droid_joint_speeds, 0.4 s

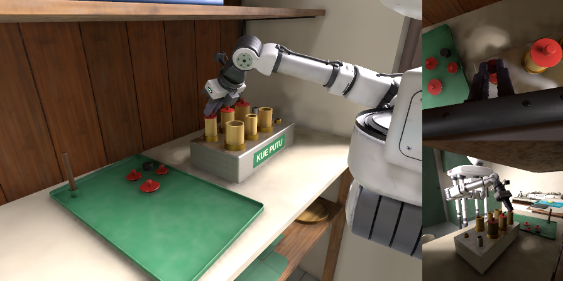R joints 73 95 -70 115 78 -75 -140, 784 -105 185, 63 5 -77, 8 -100 1, 13. Torso joints 529. Base. Camera 154 345 420, 75 -53 -40, -59 -81 -3

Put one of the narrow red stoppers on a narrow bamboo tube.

[0.00, 0.00, 0.00, 0.00, 0.00, 0.00, 0.00, 0.70, 0.000, 0.000, 0.000, 0.000]
